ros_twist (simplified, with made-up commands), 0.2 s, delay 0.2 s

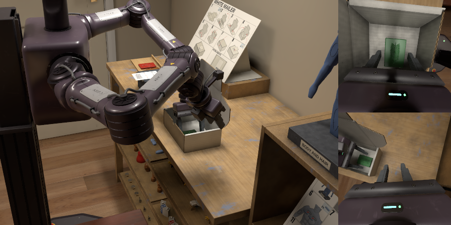R 501 -206 173, 51 25 -82, 46 -89 1, 34. L 487 -13 18, 3 -31 -95, -99 -10 0, 74. Base. Camera 63 -1281 829, 23 85 -48, 97 -25 1

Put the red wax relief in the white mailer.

right_twist: {linear: {x: 0.000, y: 0.000, z: 0.000}, angular: {x: 0.00, y: 0.00, z: 0.00}}
right_gripper: {position: 0.034}
left_twist: {linear: {x: -0.012, y: 0.065, z: 0.188}, angular: {x: 0.00, y: 0.00, z: 0.00}}
left_gripper: {position: 0.074}
cmd_vel: {linear: {x: 0.000, y: 0.000}, angular: {z: 0.00}}
